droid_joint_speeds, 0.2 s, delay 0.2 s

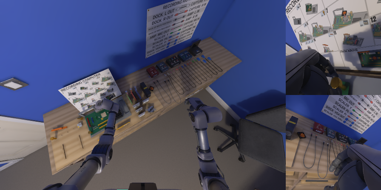R joints -7 19 124 14 -78 9, 433 -331 247, 0 0 -100, 100 2 0, 32, tips 15 23 124, 23 70 125, 5 70 126, -13 70 122, -33 70 109. L joints 12 -1 66 -38 -69 82, 490 360 73, -1 0 -100, -33 -94 1, 9, tips 15 -30 124, 22 -63 125, 5 -44 71, -11 -40 63, -27 -37 58. Torso joints 776. Base. Head 0 66. Camera 220 0 926, 41 0 -91, 0 -100 0

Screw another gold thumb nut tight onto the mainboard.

[0.00, 0.00, 0.00, 0.00, 0.00, 0.00, 0.67, 0.000, 0.000, 0.000, 0.000, 0.000, 0.000, 0.000, 0.000, 0.000, 0.000, 0.000, 0.000, 0.000, 0.000, 0.000, -0.20, 0.43, 0.43, 1.79, 0.53, -2.62, 1.00, 0.000, 0.000, 0.000, 0.000, 0.000, 0.000, 0.000, 0.000, -0.010, 0.000, 0.000, -0.007, 0.000, 0.000, -0.006, 0.000, 0.000, 0.000, 0.00, 0.00, 0.00]
